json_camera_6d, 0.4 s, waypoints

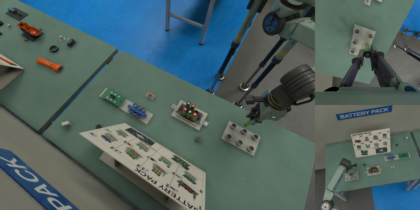R 370 53 640, 3 45 90, 24 -87 43, 16. Base. Camera 757, -3 -44 -90
{"arm": {"position": [0.370, 0.053, 0.640], "rotation": [-0.970, -0.205, 0.129, 0.241, -0.872, 0.427], "gripper": 0.016}, "base": [0.000, 0.000, 0.000]}

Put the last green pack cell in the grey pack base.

{"arm": {"position": [0.226, -0.009, 0.656], "rotation": [-0.812, -0.512, 0.280, 0.583, -0.732, 0.353], "gripper": 0.001}, "base": [0.000, 0.000, 0.000]}
